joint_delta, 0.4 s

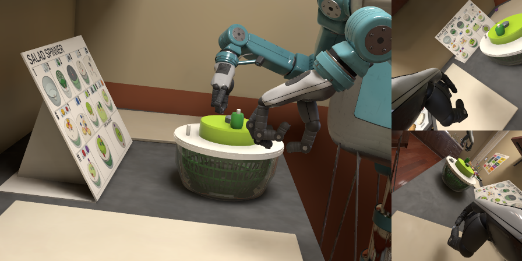R joints -37 22 60 123 78 -88 -54, 182 -466 87, -1 -1 -100, 87 49 -1, 2, tips 18 34 106, 18 58 108, 7 45 62. L joints 61 13 -44 74 56 -76 -16, 571 47 175, 0 0 -100, -57 82 0, 10, tips 18 -29 107, 18 -65 108, 7 -44 74. Torso joints 427. Base. Camera 1218 541 402, -67 -70 -25, -74 66 11

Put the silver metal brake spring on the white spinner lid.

R622604369530437499677498t500504498i501494497m500500500 L501500500500501499500499t500500500i500500500m500500500 B500500500
